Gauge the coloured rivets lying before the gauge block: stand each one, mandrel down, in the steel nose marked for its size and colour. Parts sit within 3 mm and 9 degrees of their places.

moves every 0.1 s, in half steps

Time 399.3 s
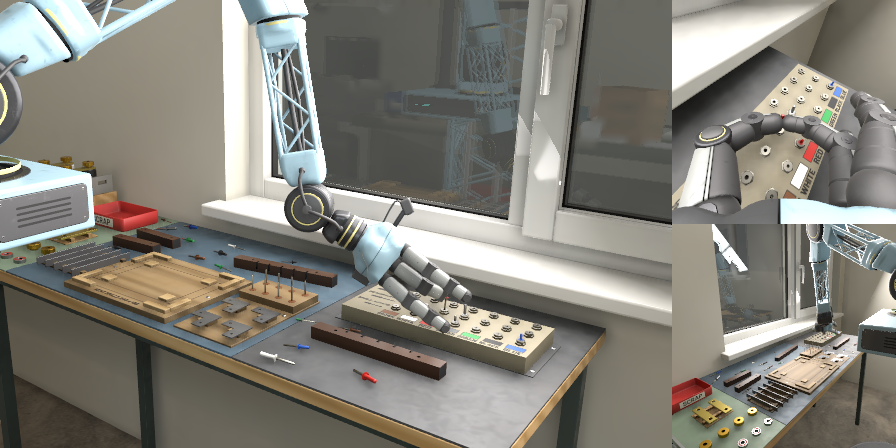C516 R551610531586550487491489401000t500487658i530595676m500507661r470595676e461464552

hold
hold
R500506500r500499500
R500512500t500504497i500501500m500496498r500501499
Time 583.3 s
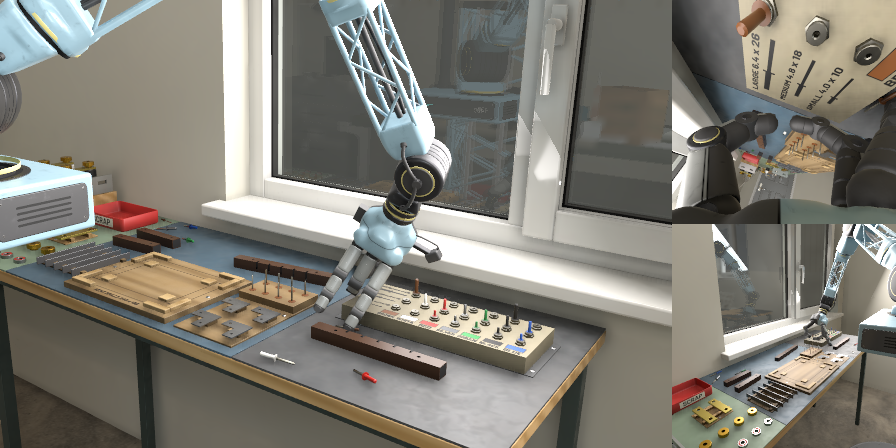C516 R514614556468585541460527412014t500480658i530625656m500517660r470623658e477458506

R470500519
R472500519
R470500519e494492499
R468500521
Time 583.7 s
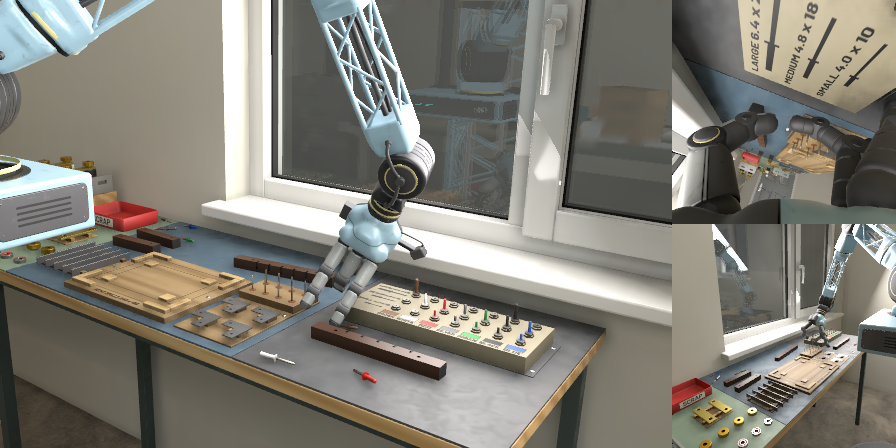C516 R508614560468585541460527413014t500480658i530625657m500517660r470623658e476456507

R471500517
R470498519
R472498519
R470498519
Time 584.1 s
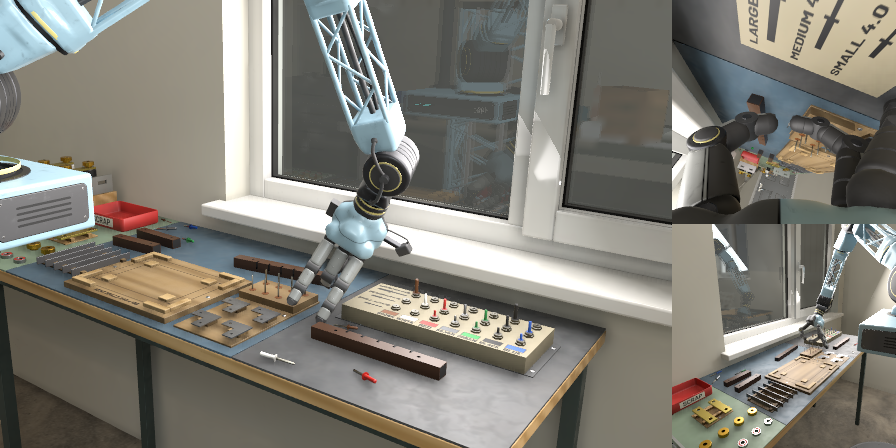C516 R502614564468585541460527413014t500480658i530625657m500517660r470623658e474454509

R473500517
R482498511
R493494505
R505486505
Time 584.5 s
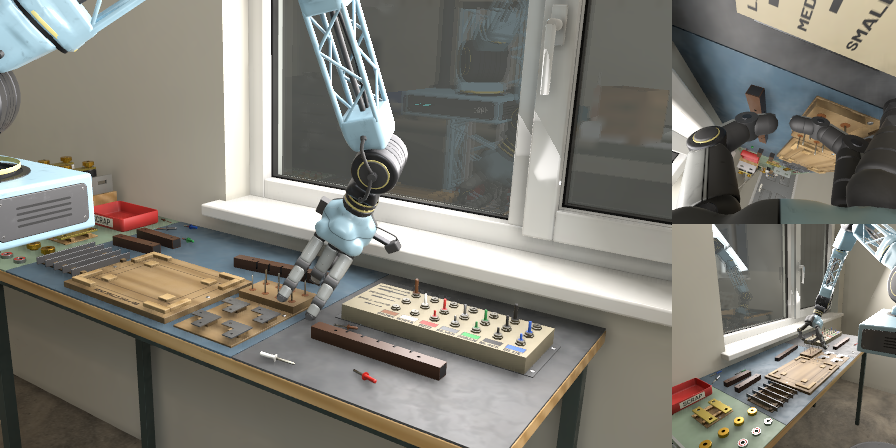C516 R498614567468585541460527413014t500480658i530625657m500517660r470623658e473453510

R513478508
R518470511
R522464516
R521462518
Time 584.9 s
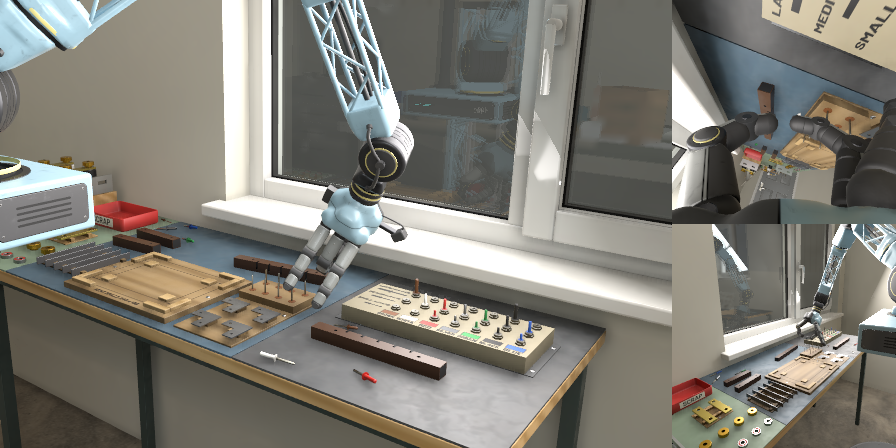C516 R501609568468585541460527413014t500480658i530625657m500517660r470623658e471450511

R521466518
R512478510
hold
hold
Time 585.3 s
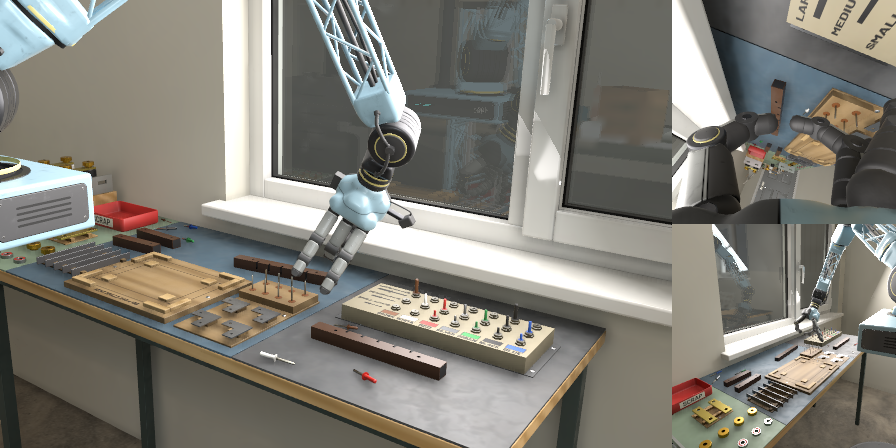C516 R504603571468585541460527412014t500480658i530625657m500517660r470623658e469449513

hold
R518504481
R537510462
R550514448
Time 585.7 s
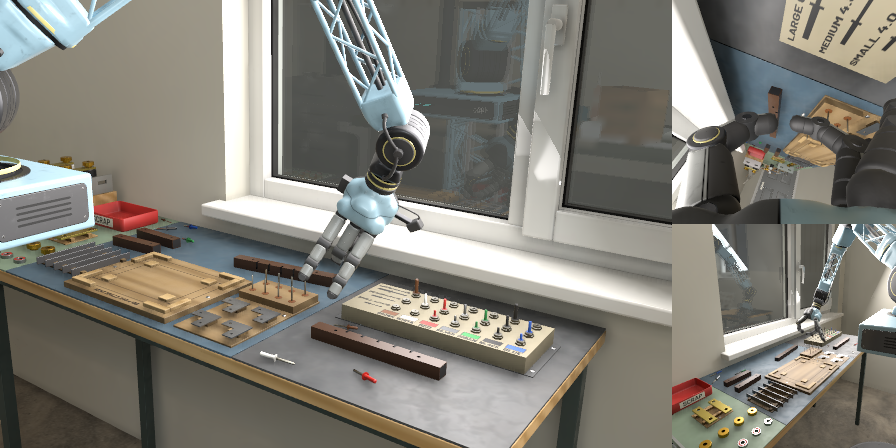C516 R509604566468585541460527413014t500480658i530625657m500517660r470623658e470450511

R548514448
R545512451
R543512455
R528510468
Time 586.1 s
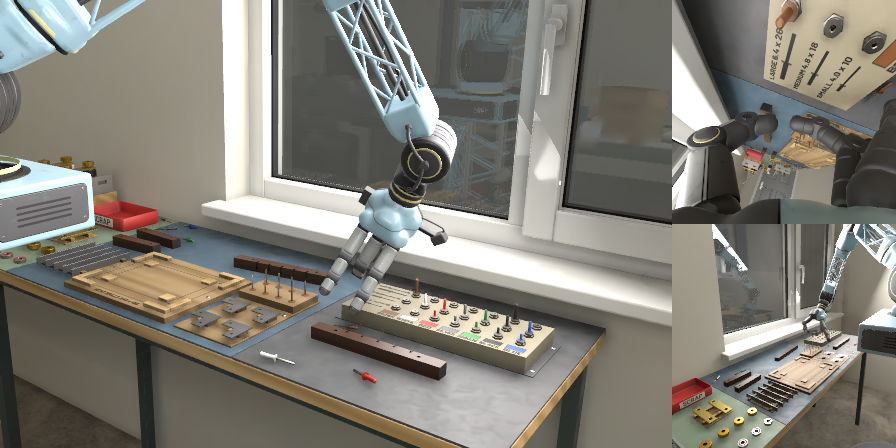C516 R518607557468585541460527413014t500480658i530625657m500517660r470623658e475454507

hold
hold
hold
hold
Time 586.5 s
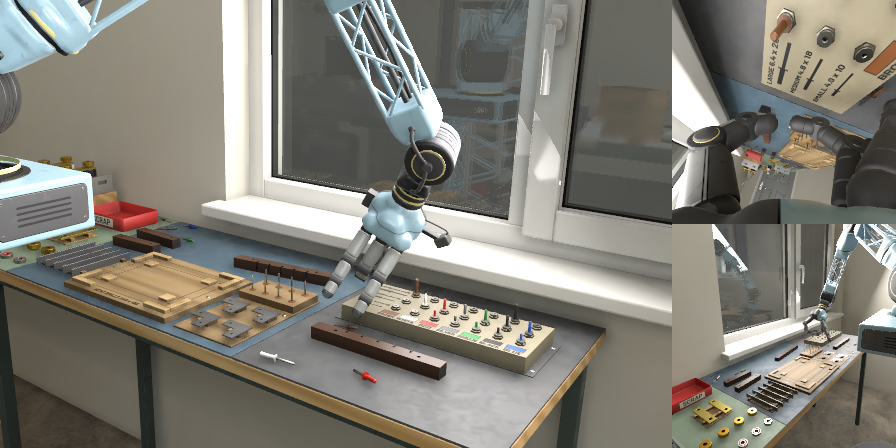C516 R519607556468585541460527413014t500480658i530625657m500517660r470623658e476455506

R495486493511500496500e499490459
R492474488522500490500
R490468478529502487500
R489470482529500487500
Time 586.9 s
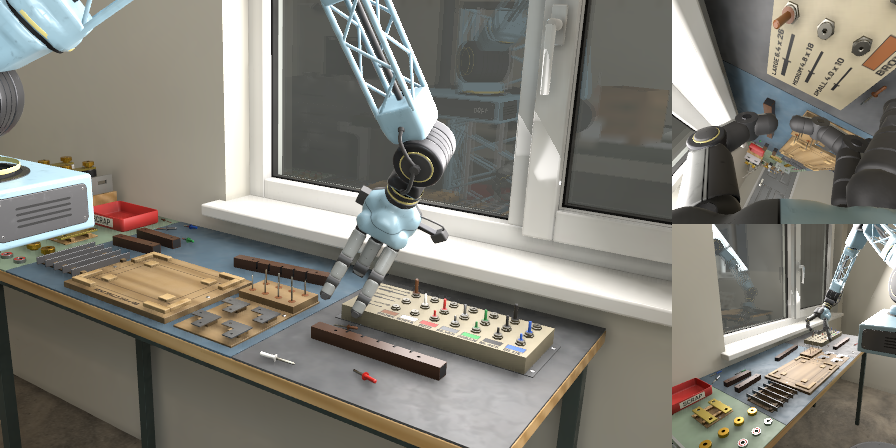C516 R517603554474580553462542418014t500480658i530625657m500517660r470623658e475452495

R487472481526500488500
R489474480526500488500
R492484486518500493500
R497494493
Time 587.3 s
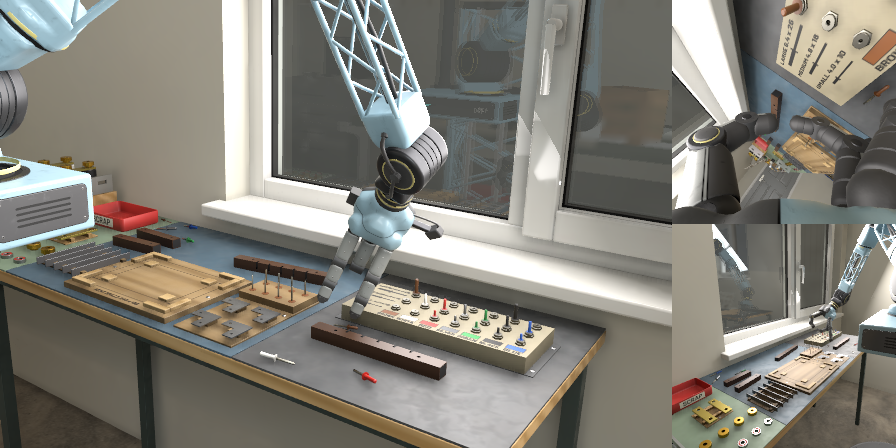C516 R516598551479574564466556424014t500480658i530625657m500517660r470623658e474450480

hold
hold
hold
hold
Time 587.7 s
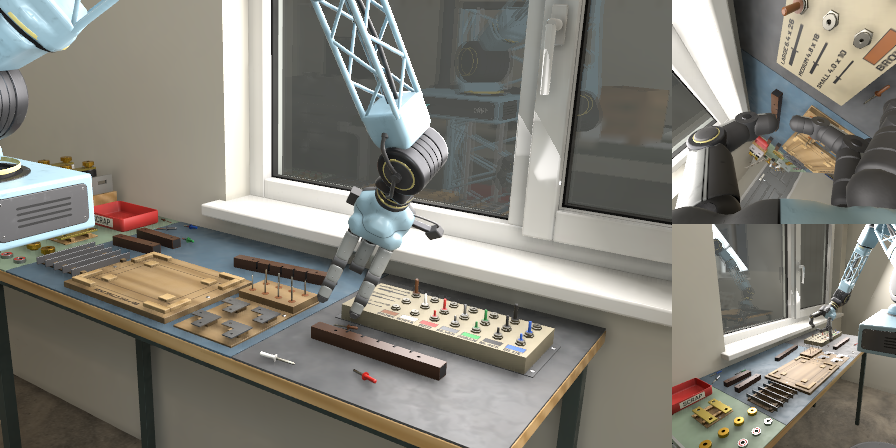C516 R516598551478574564465556424014t500480658i530625657m500517660r470623658e474450479

R501506516
R503512529
R499522526
R494526509
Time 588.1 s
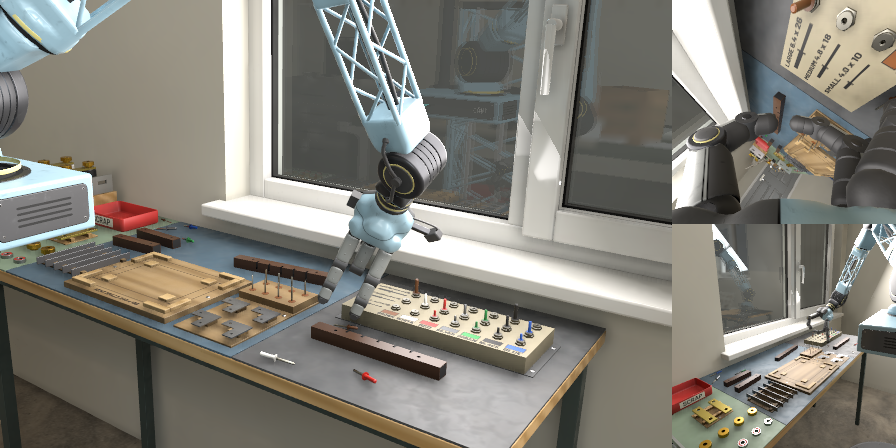C516 R516601555478574564465555424014t500480658i530625657m500517660r470623658e475452482

R490524498
R491520496
R494514499
R496508501
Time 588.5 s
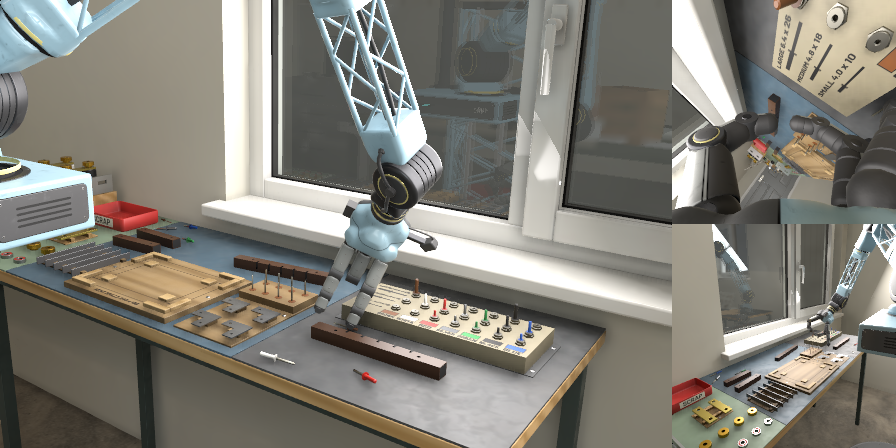C516 R514605554478574564465556424014t500480658i530625657m500517660r470623658e477455481

R486504510
R471504517
R462504522
R464502522
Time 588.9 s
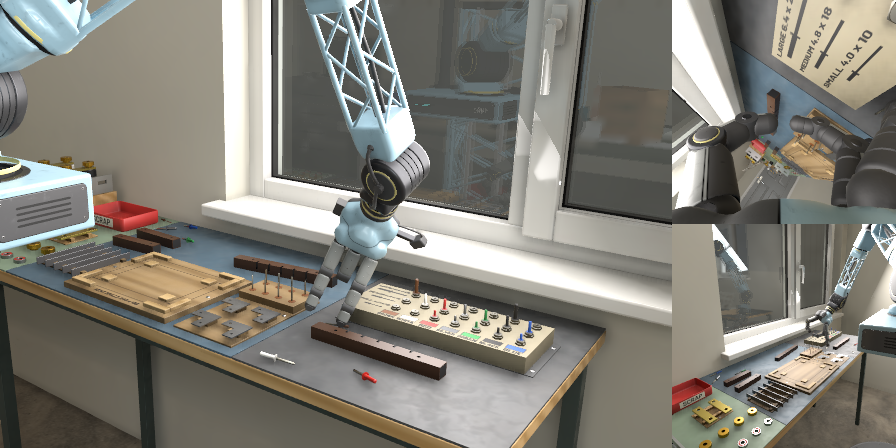C516 R509605557478575563466554423014t500480658i530626655m500517660r470623658e476453483

R466502520i500498502
R466502520
R464502520
R466502522i500497503
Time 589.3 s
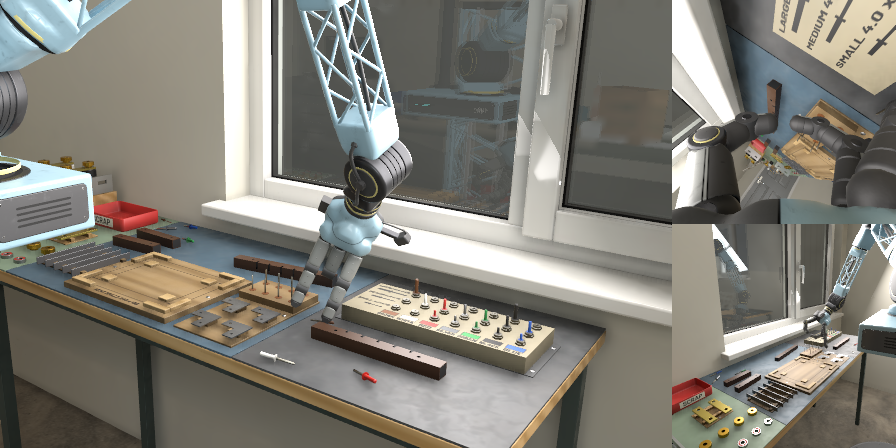C516 R503605561478575563466554423014t500480658i530626655m500517660r470623658e475452484

R466502522
R468502521i500496504
R477500514
R491496506i500498502
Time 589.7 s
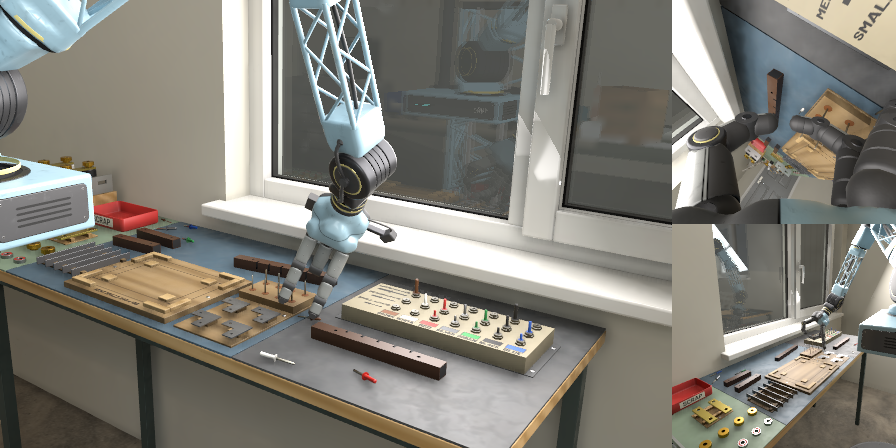C516 R498605564478575563466554423014t500480658i530625657m500517660r470623658e474451484

R502488502i500499501
R506480499i500499501e495494483
R508472487i500499501e487484481
R509468475i500499500
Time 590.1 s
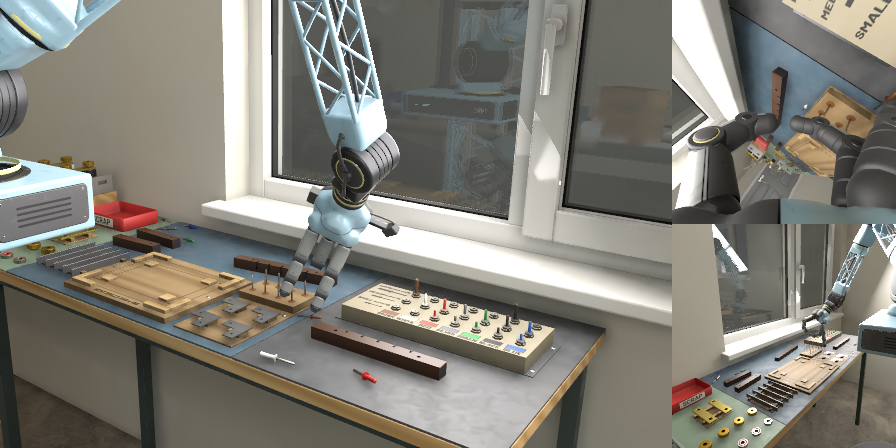C516 R499601563478574564465555424014t500480658i530624658m500517660r470623658e473449482

R504478478i500500499
Ri500502498
hold
hold
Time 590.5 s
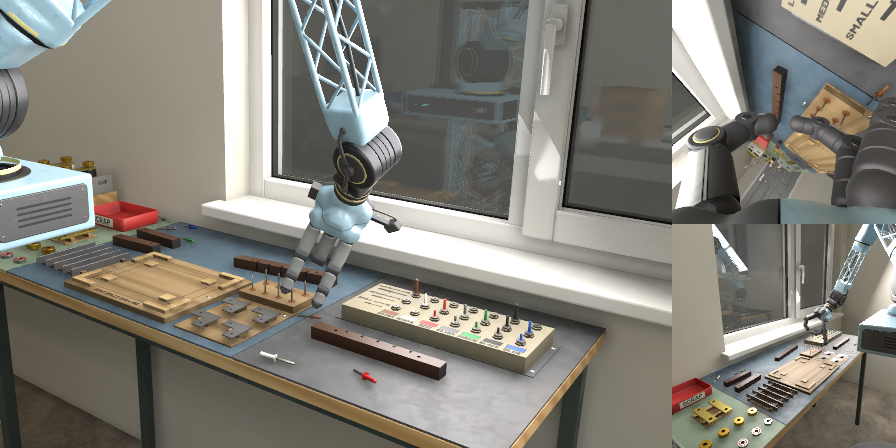C516 R499599561478574564465556424014t500480658i530622660m500517660r470623658e471447481

R500498500
hold
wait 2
R502500500
hold
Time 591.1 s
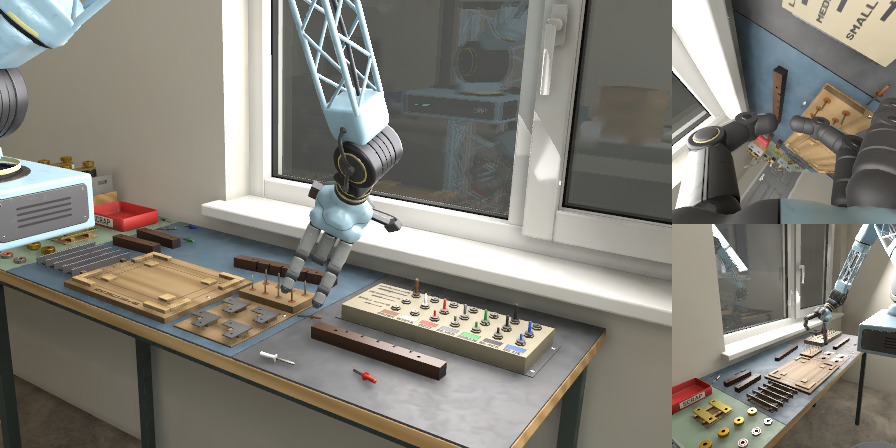C516 R500598561478574564465556424014t500480658i530622659m500517660r470623658e471447481

hold
hold
R500494498492498497500
R501490494481498495500
R500494486467498492500i500503497
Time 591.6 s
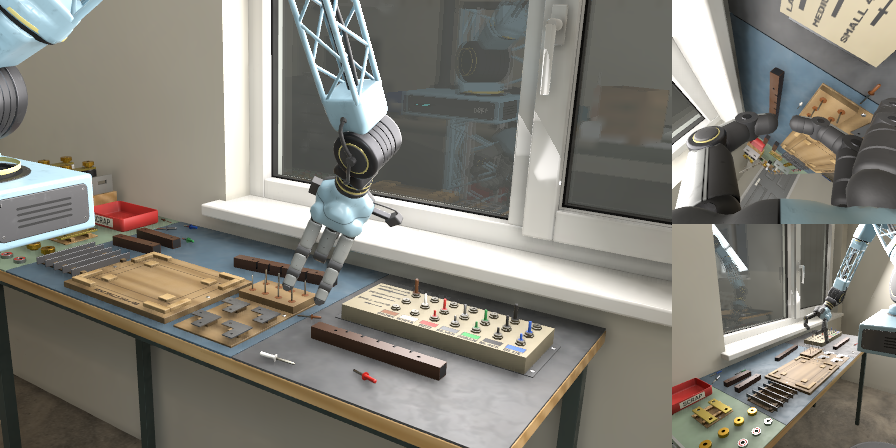C516 R500597560479579558467550420014t500480658i530622659m500517660r470623658e468444485

R498504477459500491500e454454587
R498514467455504490500e455462581
R495522459453506490500e459470582
R492532456453508488500e464480585
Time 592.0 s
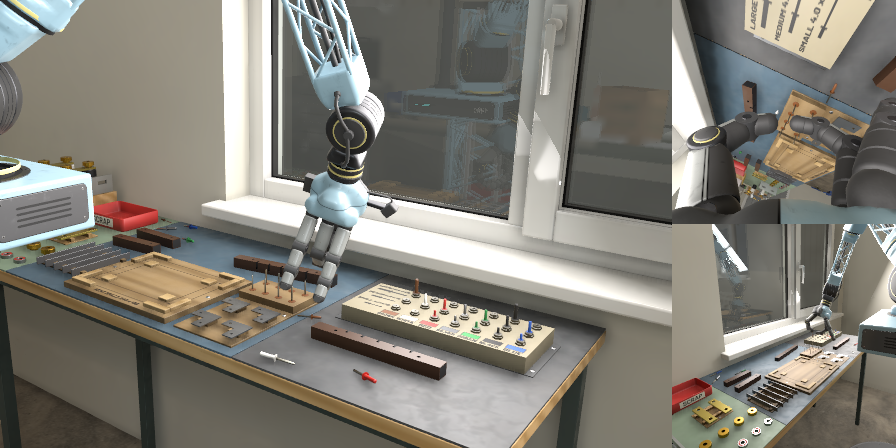C516 R499601552486594532467526409014t500480658i530622659m500517660r470623658e460436501

R492536456456508486500e468490588
R490542455460510485500e471500594
R490546455462510485500e475508597
R488550455464510483500e479518604
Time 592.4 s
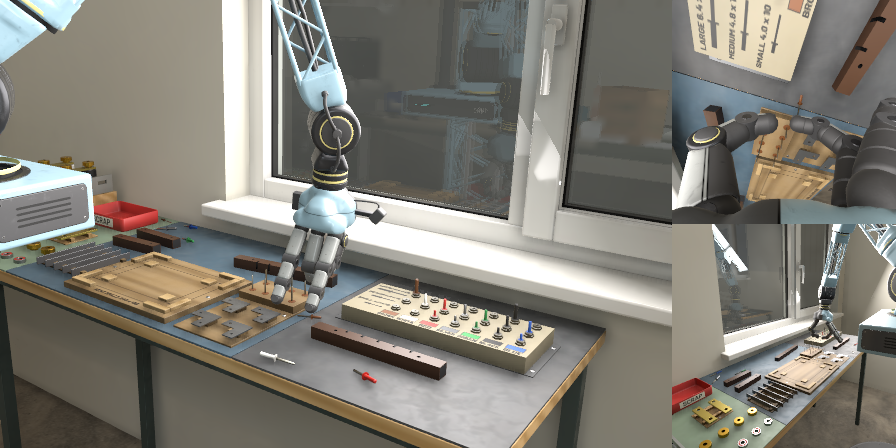C516 R498610543497600507463506407014t500480658i530622659m500517660r470623658e455436517

R491550462470508485500e479524606
R493542472478506486500e480528602
R495528485485502491500e482522576
R497514493i500504496e488512543
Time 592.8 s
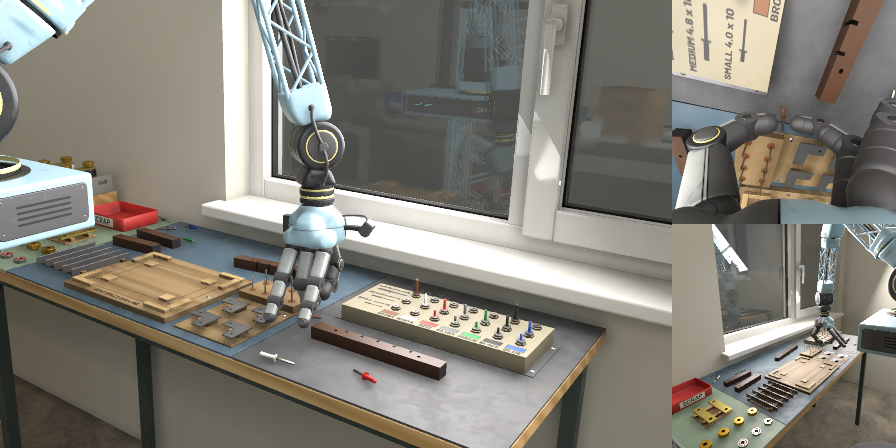C516 R497617538505600495460497408014t500480658i530622659m500517660r470623658e452440534

R500504498496500497500e493504517
hold
hold
R496524501
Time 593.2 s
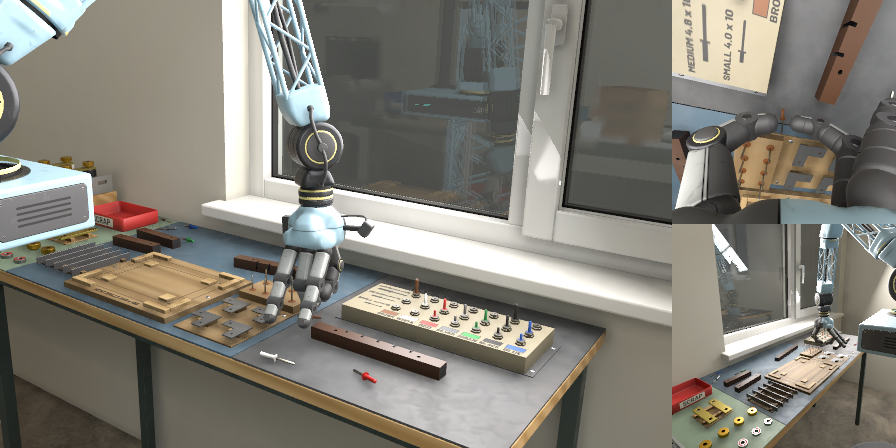C516 R497618538505600494460497409014t500480658i530622659m500517660r470623658e451441536

R494544501
R496546501
R500526500
R500514500
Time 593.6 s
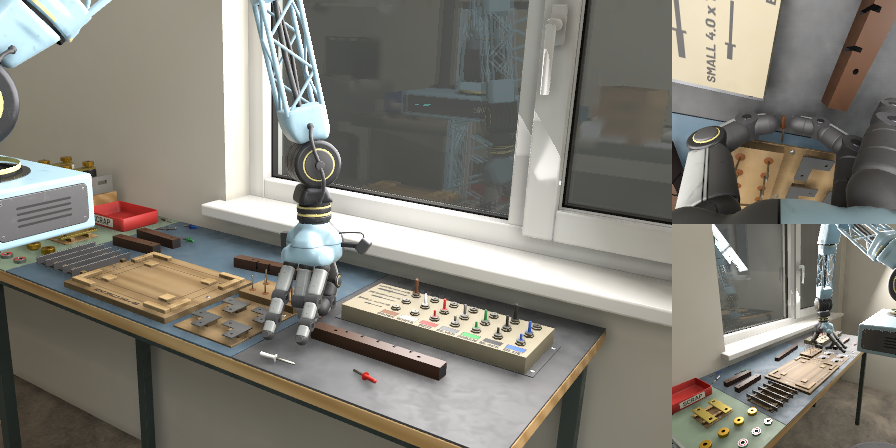C516 R496625538505600494460496409014t500480658i530622659m500517660r470623658e456446538

R500512500
hold
hold
R496504499t500501501i500503498m500498500
Rt500504501m500495500
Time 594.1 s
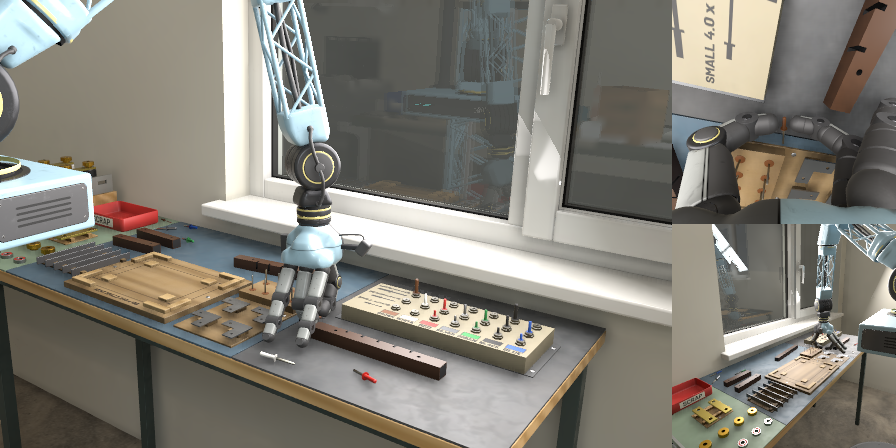C516 R496626538506600494460497409013t500481657i530623659m500517660r470623658e456447538

hold
Rt500504501m500495500
Rt500503501m500495500
Rt500503501m500495500
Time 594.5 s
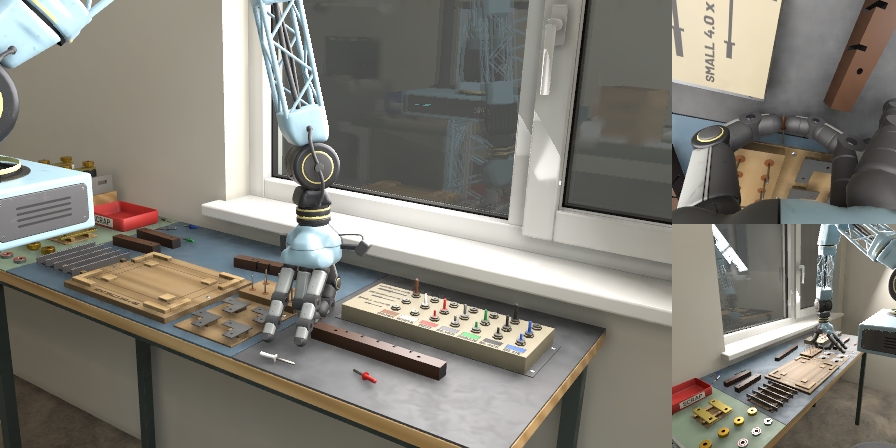C516 R496626538506600494460497409003t500485657i530624657m500512660r470623658e456447538

Rt500503500m500496500
Rt500504500
Rt500499500m500499500
Rt500500499i500499501m500497499r500500499
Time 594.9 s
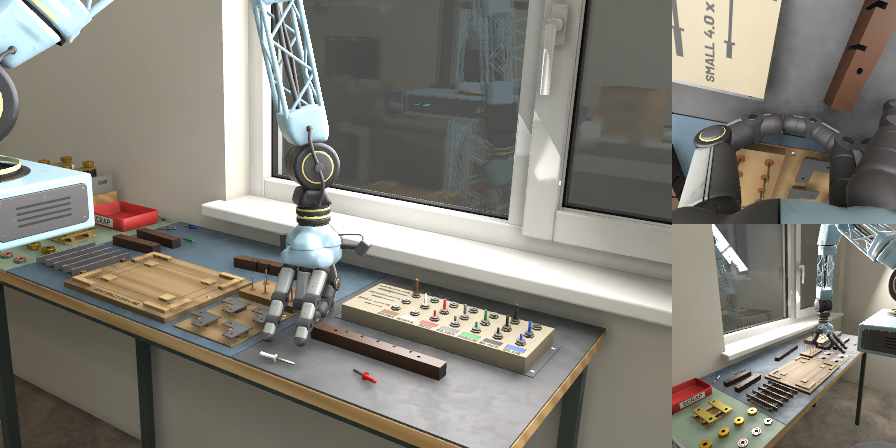C516 R496626538506600494460497409000t500487657i530625657m500508660r470623658e456447538

Rt500501499i500494505m500495497r500498502
R498502500i500493506m500496498r500496503
R498496500i500492506r500497503
R498488500t500503499i500492506m500495498r500496503
